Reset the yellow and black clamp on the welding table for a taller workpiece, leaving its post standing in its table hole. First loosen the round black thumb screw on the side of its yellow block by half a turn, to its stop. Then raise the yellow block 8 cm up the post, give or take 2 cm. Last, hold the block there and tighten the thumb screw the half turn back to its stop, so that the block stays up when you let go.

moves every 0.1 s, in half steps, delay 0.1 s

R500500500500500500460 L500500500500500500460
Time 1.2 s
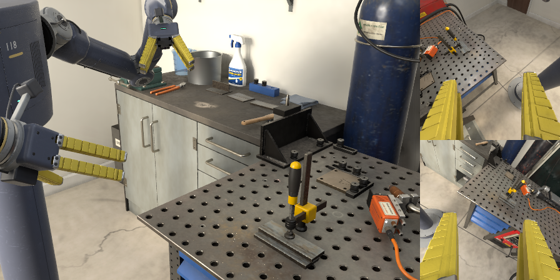C523 R452581403550558564586472458110e369614353 L468575554513565425401504486110e430600649

R510500506501504502460 L509508493500500494460
R523500516500512506460 L522518481500502485460
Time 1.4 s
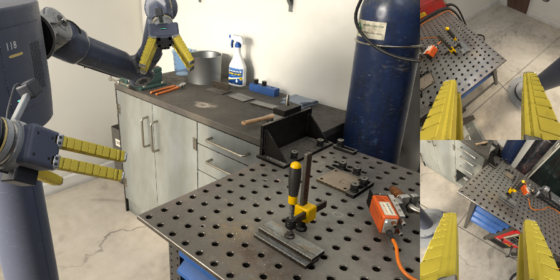C523 R452581403550558564586472458110e369614353 L468575554514565425401504486110e430600649

R544502529499520511500 L540532466502502477460
R561506539497528513500 L555544453501502466460
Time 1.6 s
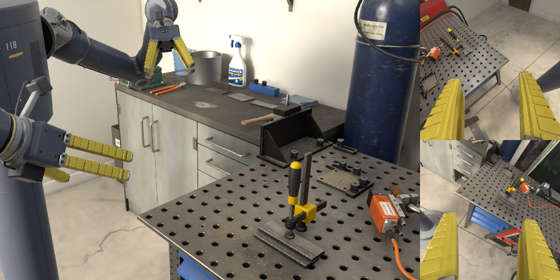C523 R456581407552561559584475452103e374612352 L472578550518564425402513487088e431602647

R573508544497532511460e579482499 L565554442501502460460
R581512550498532509461e593486507 L571560436502504456460
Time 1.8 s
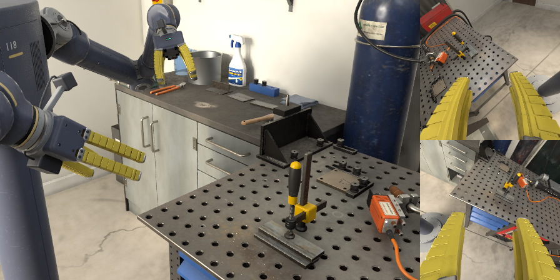C523 R462582410554564554581478445085e378610352 L477582546524562425403523488068e432604645

R586514553498532509500e598490516 L575562433503504453500
R586516553498532507500e600490522 L575562433503502453500
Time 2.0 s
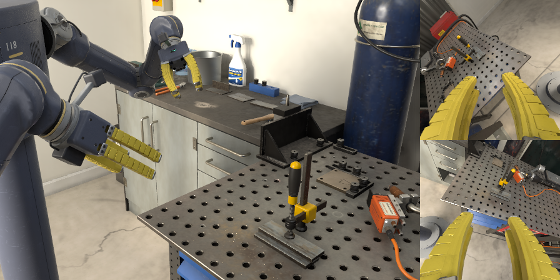C523 R470583415558566548575480437058e387608352 L485589539532559425408538490040e433610640

R584516553499530502500e598494530 L572562432504500455500
R586518553498528501500e594500540 L572562430504500455500
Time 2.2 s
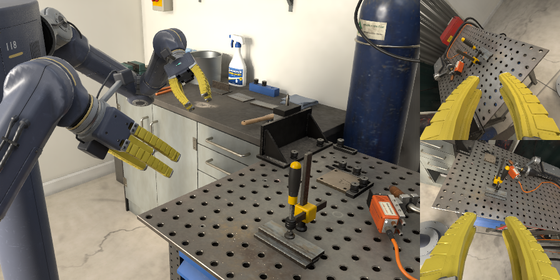C523 R479585421561568540568481429054e398607354 L493595532540554426415552492036e433616635

R584520553498526501500e587490536 L572560430504502455500
R584522553498524499500e577474524 L572562430504502457500
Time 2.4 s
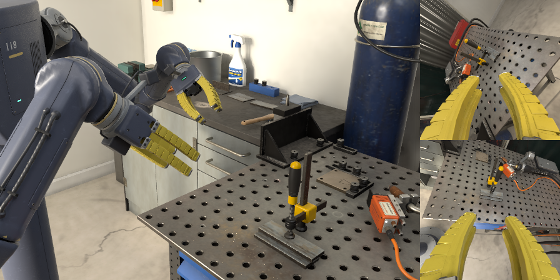C523 R488587426564569534561481423054e408606358 L500601525547548426424565493036e434622628

R583524549499522498500e567464516 L572562430505500459500
R580524548501520498500e561462516 L570560432505500459500
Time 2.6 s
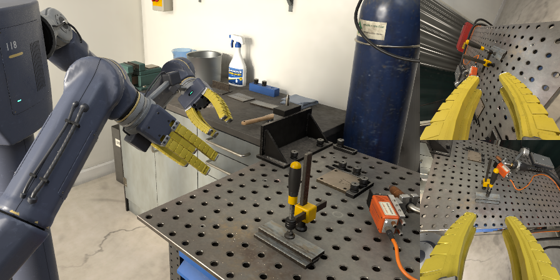C523 R496589432567569527554480418054e416604361 L508608518553542427434575496036e433628621

R576524547501518496500e557444505 L568560433505502459500
R573526544501516496500e554418493 L566560431506502461500
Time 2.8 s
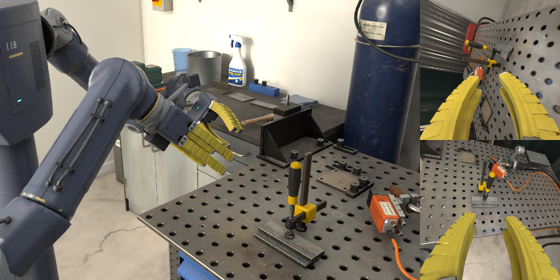C523 R505592437569569523548480414054e423599362 L515614511558536427446584498036e433634613

R574528541503514497500e554402493 L565560430506500461500
R577530543506514498500e559400504 L567562429506500461500
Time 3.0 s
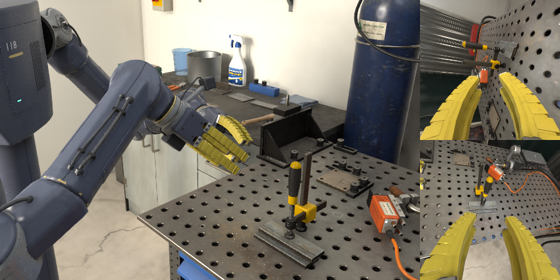C523 R512595441571568518542480412054e429591362 L522620503562529427458591500036e432638606

R579534544508514498500e562414520 L570564430508502462500
R581538544508512500500e559444533 L569564428508502462500
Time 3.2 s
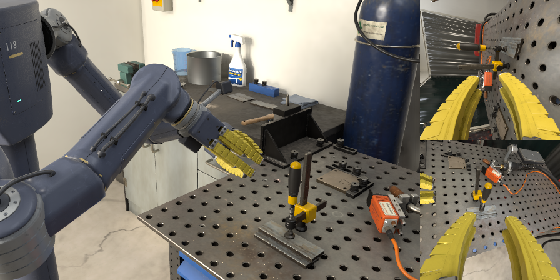C523 R520598446572567516537481409054e435581363 L529626496565522427470595502036e432641598

R578540540511510501500e551480542 L566560431507502465500
R571540536513506503500e539512543 L557556436506502469500e525502435
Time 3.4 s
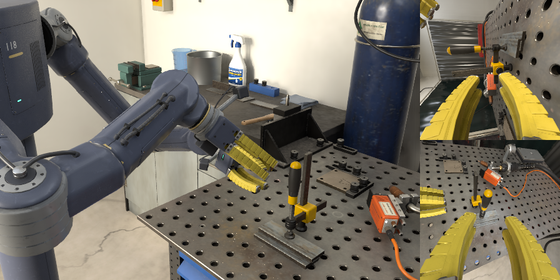C523 R529602450573567515533484407054e442574366 L536633488566515427483598505036e435642592

R556536528514504504500 L548544449504500476500
R540530518514500506500 L535536461503500482500
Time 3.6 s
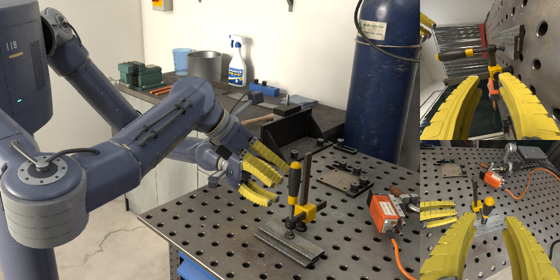C523 R537607454572567517531490406054e447576372 L543639481567509426495600508036e440641583

R524520512512500505500 L523522479503500489500
L510510493
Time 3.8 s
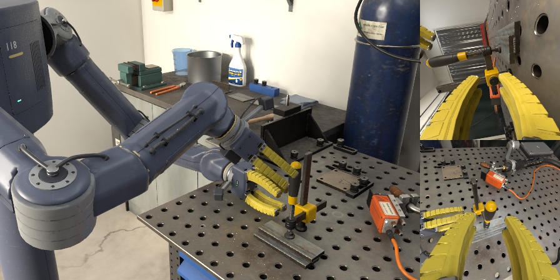C523 R539609455571568519532494405054e448577373 L545642479567507426499600508036e442641581

R502502501
hold
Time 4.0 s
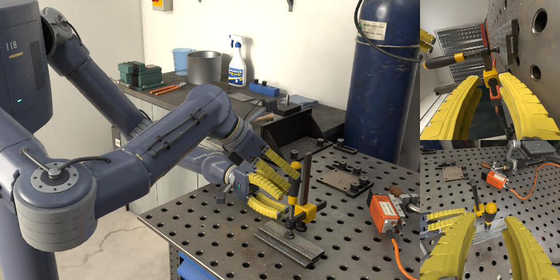C523 R540609456570568520531495405054e448579374 L546642478567506426501600509036e443640581

R500502500
hold
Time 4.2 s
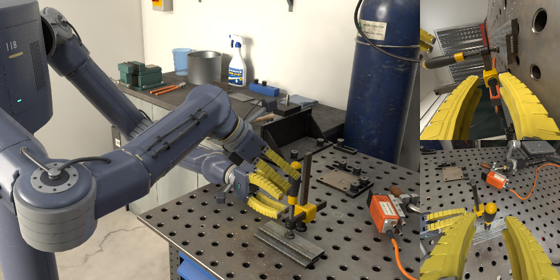C523 R540609455571568520531495405054e448579374 L546642478568506427500600509036e443640581

R501502502 L502500499
R514512504 L508504492
R525526507 L513506482
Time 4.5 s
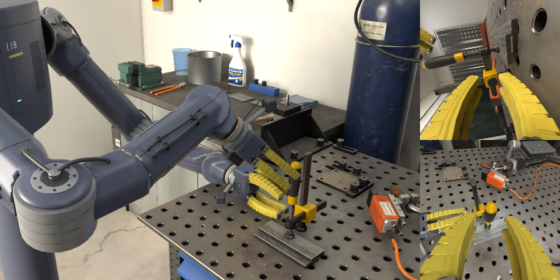C523 R540610456571568520531495405054e448579374 L546642478568506427500600509036e443640581

R534534509 L518508476
R534534509498498501500 L521506478499500498500
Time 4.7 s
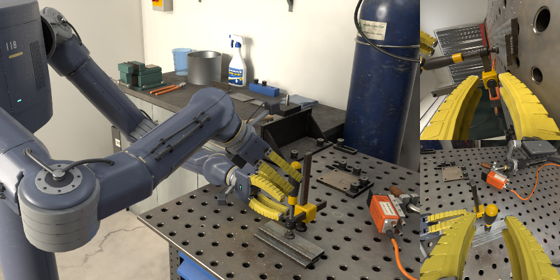C523 R543612456570568520532495405054e449581376 L547643476567506427500600509036e444639579

R527526509 L515504481
R520520505500500500473 L513502486500500500491
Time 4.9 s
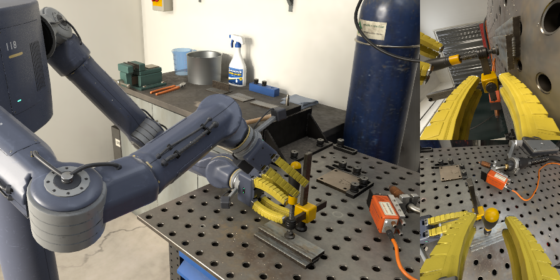C523 R546616457570568520532495405054e451582379 L549644474568506426501600509036e447638577

R511512503 L508500492
R507508502
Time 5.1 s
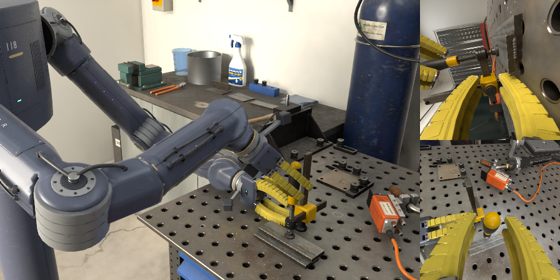C523 R548618458570569520532495406054e451584380 L551644472567506426501600508036e448637575

L502502499
hold
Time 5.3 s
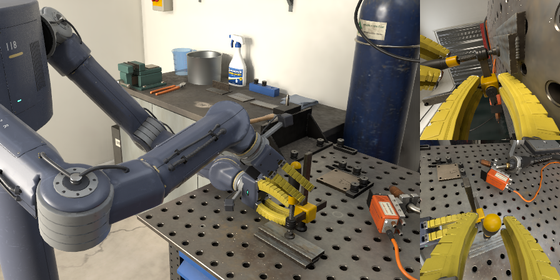C523 R549619458570568520532495405041e452584381 L551643472568505426501600508030e449636575

R502500499
R502500499500500500471 L500506500501500502470
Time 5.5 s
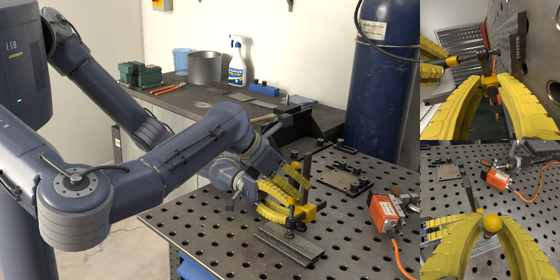C523 R549619458570568520532495405028e452584381 L551643472568505426501600508030e449636575

hold
R500500500
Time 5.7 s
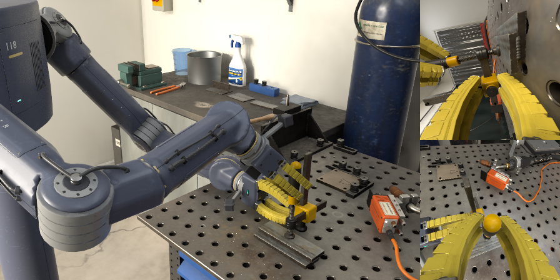C523 R549619458570568520532495405022e452584381 L551643472568505426501600508029e449636575

hold
hold
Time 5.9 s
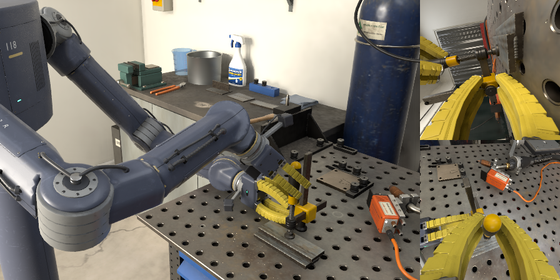C523 R549619458570568520532495405020e452584381 L551644472568505427501600508022e448637575

hold
L503498495487500514500
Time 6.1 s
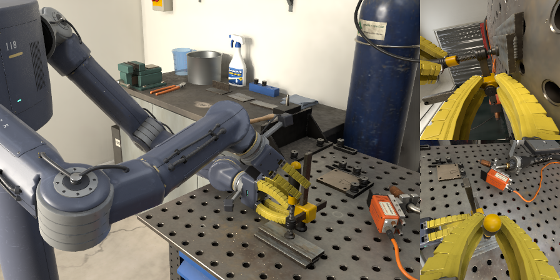C523 R549618458570569520532495405019e452584381 L551644472568505427501600508022e448637575

L503496495475498528500
L503494497463496544500
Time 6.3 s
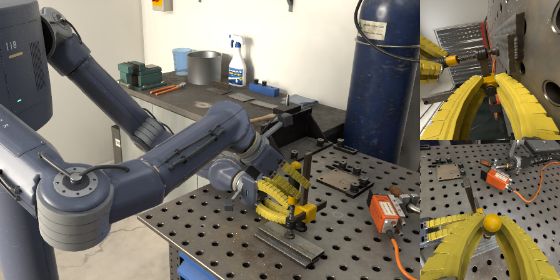C523 R549618458570569520532495405019e452584381 L551644472568505427498600505022e448637575

L505492496453496555500
L506490498445496561500
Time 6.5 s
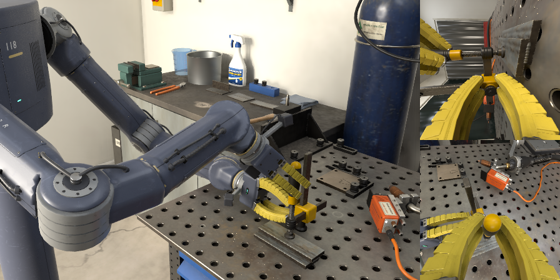C523 R549618458570568520532495405019e452584381 L551643472568505427484598493021e447638574

L508492500441496564500
L508492500438496567500
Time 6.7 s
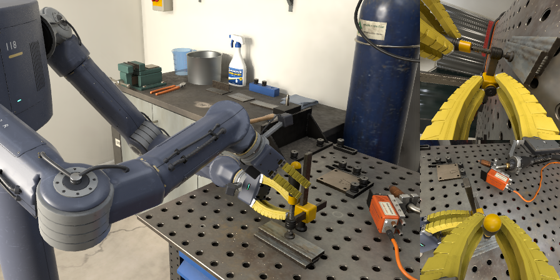C523 R549618458570568520532495405019e452584381 L551642472568506427464590474022e445639571

L509494502438496567500
L511496503438494566500
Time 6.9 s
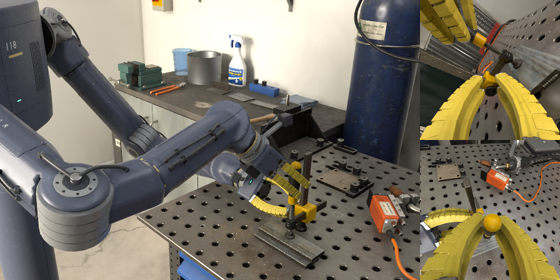C523 R549618458570568520532495405019e452584381 L552641473567506426442565452022e442642567

L511496503438494567500
L512498505438494567500
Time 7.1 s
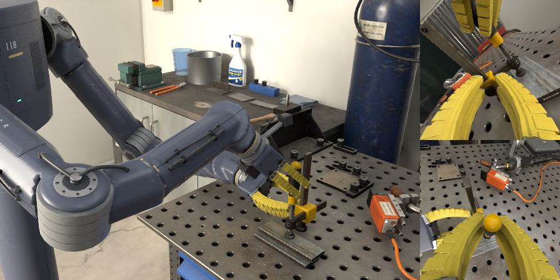C523 R549618458570568520532495405019e452584381 L553640473567506426433545442022e441643564

L512500505440494567500
L512502505439494565500
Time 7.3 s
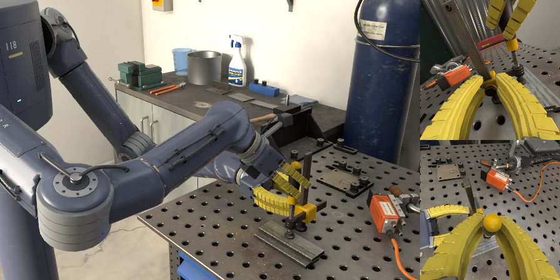C523 R549618458570568520532495405019e452584381 L553640474567506426426514434022e439644559

L512504505438494566500
L509506504438494567500
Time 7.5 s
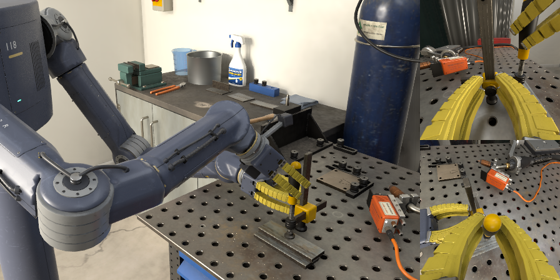C523 R549618458570568520532495405019e452584381 L554640475567506426428483433022e437645555

L509508504438494567500
L509510502438492567500
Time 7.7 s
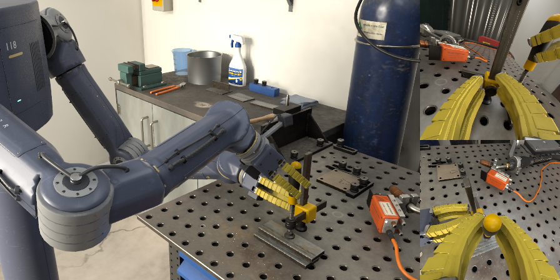C523 R549618458570568520532495405019e452584381 L555640476567506426437452439022e435645551

L509510502440492567500
L506512500443494564500e488496449
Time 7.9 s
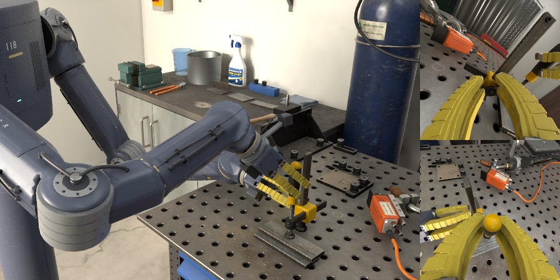C523 R549618458570568520532495405019e452584381 L556641477567505426452427451022e434645546

L506512498446494559500e490494451
L503510497455494552500e492494459
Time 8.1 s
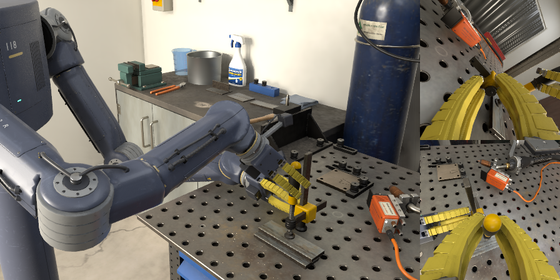C523 R549618458570568520532495405019e452584381 L556642477567505426471410467022e433645542

L503510497463496544500e496496478
L503508497470496533500e501498496
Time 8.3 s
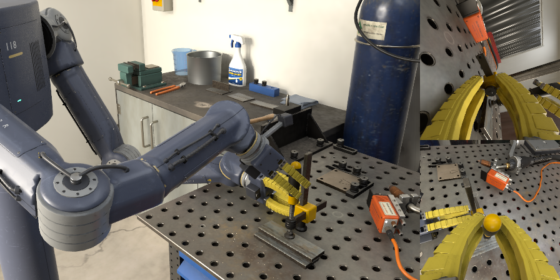C523 R549618458570568520532495405019e452584381 L556643477567505426490402483022e432645538

L503506497478496525500e499500498
L503504497488498516500
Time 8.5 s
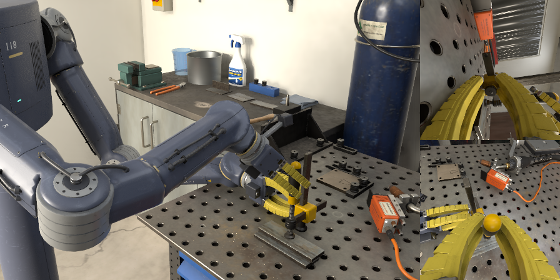C523 R549618458570568520532495405019e452584381 L556643477567505426501400495022e432645538

hold
hold
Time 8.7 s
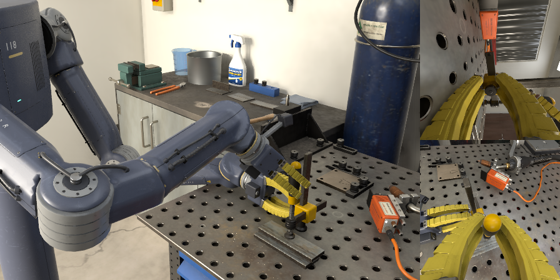C523 R549618458570568520532495405019e452584381 L556644477567505426507400500022e432645537

R502500501501484502500 L504502499
R501500504499468502500 L502502499
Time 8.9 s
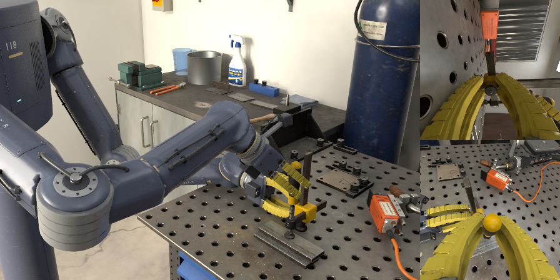C523 R549618458570569521533495406019e451584381 L556644477567505426508400500022e432645537

R501498504499460504500
R502496506497458505500
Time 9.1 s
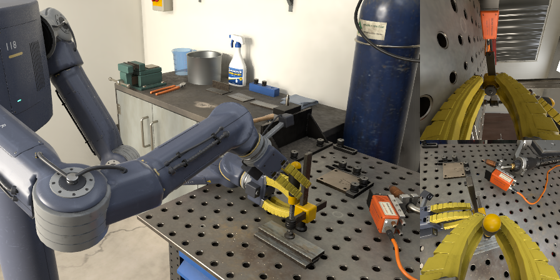C523 R549619459565570530545496411019e451582379 L556644477567505426508400500022e432645537

R502496506499458502500 L502500499499500502500
R502494506499460502500
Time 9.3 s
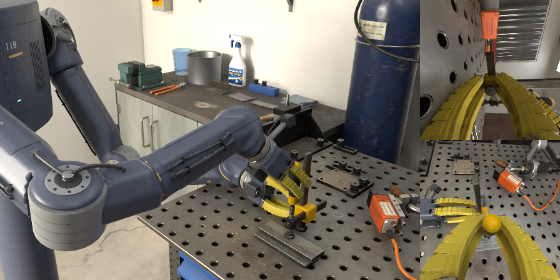C523 R549619459560571537555496417019e451581378 L556644477567505426508400500022e432645537

R502492508499460502500
R502492508499458504500
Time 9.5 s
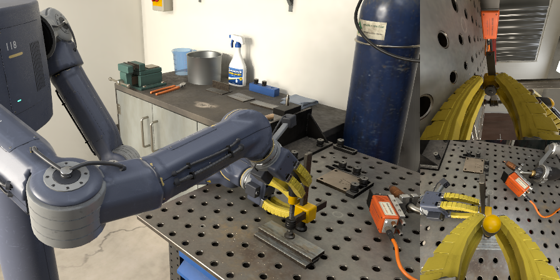C523 R549619459553572545567497425019e451580378 L556644477567505426508400501022e432645537

R502490508501458504500 L504500499
R502488508501462502500
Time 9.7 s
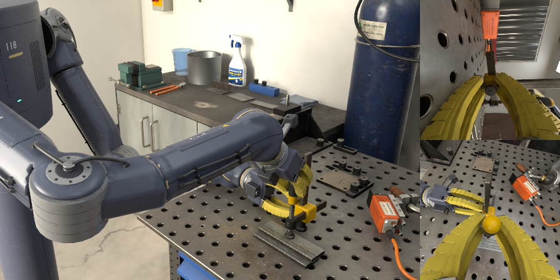C523 R549619459544573552577498436019e452578379 L556644477567505426508400501022e432645537

R502488508500476500500
L499500498501500502500
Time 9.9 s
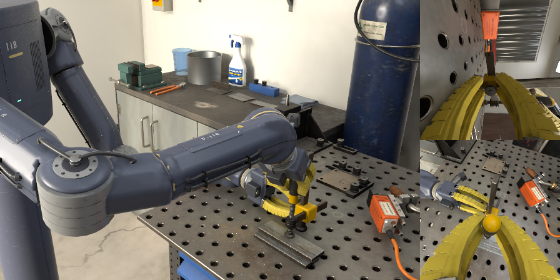C523 R549618460535573558586499450019e455576381 L557644477567505426509400501022e432645537

hold
hold
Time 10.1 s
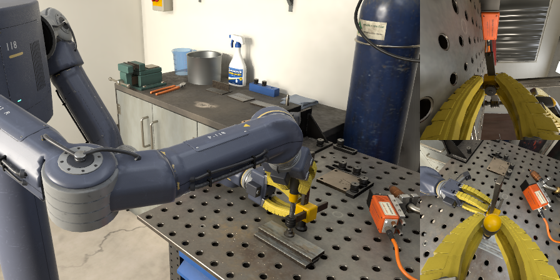C523 R549618461534574559587499451019e455576382 L557644478568505426509400501022e432645537

R503490503499502502500 L500498500497500505500
R508484506495504505500 L502494501494500508500
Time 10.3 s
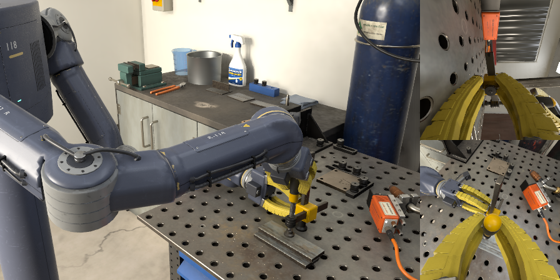C523 R549618460534574559587499451018e455576382 L557644478568505426509400501022e432645537

R508472508495518504500 L502482501
R508460506496532499500 L502468501497500503500
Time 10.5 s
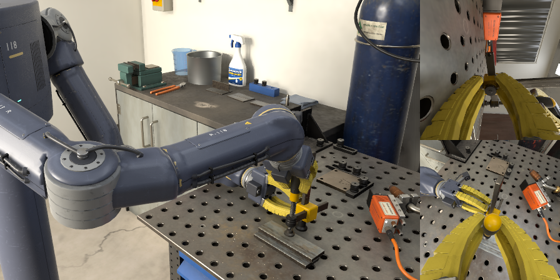C523 R550617461533575557586500450018e456575383 L557643478567506426512401503022e432645537

R507446504497538497500 L503454503
R505432505496538495500 L503444503
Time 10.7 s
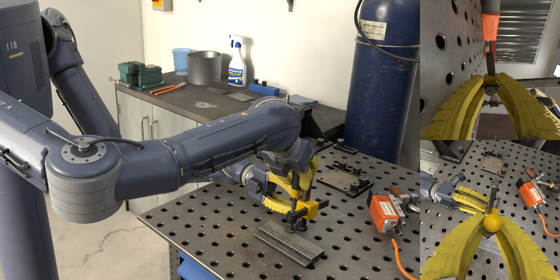C523 R551613462541576550578499438018e456571382 L557640478567506426513401504022e433644537

R505428505496540495500 L504438505
R505432505498540494500 L504440505
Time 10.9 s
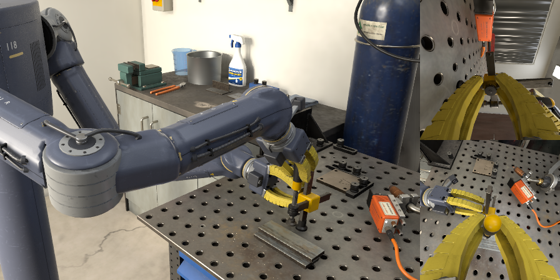C523 R551609462546576545572497430018e456569381 L558635479567506426513401505022e434644537

R505442503498540494500 L503450503
R504454501496540495500 L501460504500500500510
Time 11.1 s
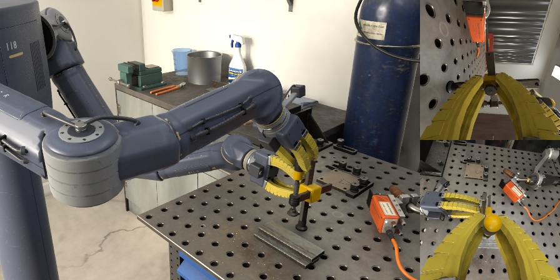C523 R552603462554576537561495421018e457565381 L558630479567506426513401504022e435643538

R502470499496538495500 L501474502500500500507
R502482499496534495500 L500486500498500499500e504500507
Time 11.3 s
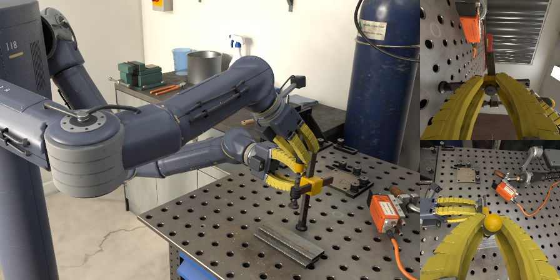C523 R552599462559575528549493413018e458562383 L558625480568506427513401504021e436643538

R502488499499522496500 L500494500489500497500e499502502
R502490499 L503500503480500495500
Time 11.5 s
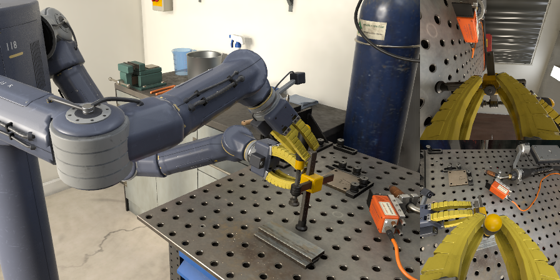C523 R552598462564574518536491407018e460560385 L558624479568504427512401506033e436643538

L502502501482500497500
hold
